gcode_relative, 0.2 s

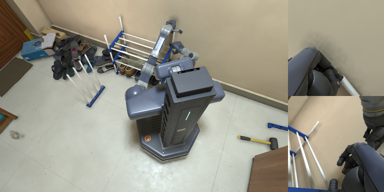R 561 -171 510, 58 28 -76, 69 33 65, 18, tips 17 24 106, 17 70 107, 6 44 74, -10 40 66, -21 39 60. L 683 -221 603, 35 -30 -89, -79 41 -45, 0, tips 21 -44 80, 18 -46 124, 6 -44 74, -10 -40 66, -22 -39 60. Base. Camera -416 213 1586, 48 -5 -88, -20 -98 -5

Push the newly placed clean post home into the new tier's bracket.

T1 G91 G1 X0.0 Y0.0 Z0.0 A0.0 B0.0 C0.0 S18.3
T2 G91 G1 X-0.6 Y1.0 Z-3.0
